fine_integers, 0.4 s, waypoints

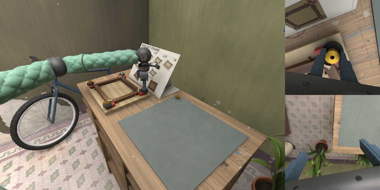R 678 -419 482, 0 0 -100, 0 100 0, 110. L 885 166 75, 0 0 -100, -77 -64 0, 27. Base. Camera 284 -330 519, 64 55 -54, 64 -77 -3
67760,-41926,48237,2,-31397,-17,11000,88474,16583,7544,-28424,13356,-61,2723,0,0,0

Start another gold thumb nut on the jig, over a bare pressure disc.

67762,-41918,48238,2,-31397,1,11000,88371,16614,7497,-19937,24262,28,28,-2,-4,1
